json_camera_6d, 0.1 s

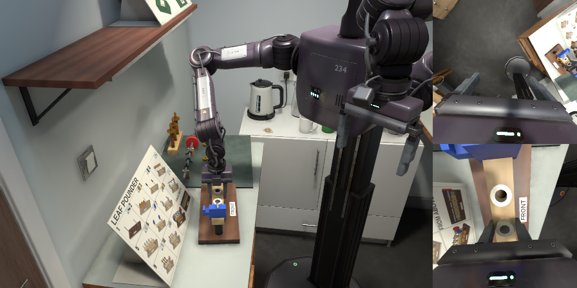R 5 192 1279, 4 85 53, 100 -3 -2, 42. L 288 19 631, 4 85 52, -62 -39 68, 110. Base. Camera 930, -4 -85 -52
{"right": {"position": [0.005, 0.192, 1.279], "rotation": [0.006, -0.527, 0.850, 0.999, -0.029, -0.024], "gripper": 0.042}, "left": {"position": [0.288, 0.019, 0.631], "rotation": [-0.782, 0.351, -0.515, -0.622, -0.387, 0.681], "gripper": 0.110}, "base": [0.000, 0.000, 0.000]}

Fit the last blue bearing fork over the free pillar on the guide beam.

{"right": {"position": [0.005, 0.198, 1.270], "rotation": [0.019, -0.522, 0.853, 0.999, -0.016, -0.032], "gripper": 0.035}, "left": {"position": [0.287, 0.018, 0.631], "rotation": [-0.782, 0.351, -0.515, -0.622, -0.386, 0.681], "gripper": 0.110}, "base": [0.000, 0.000, -0.001]}
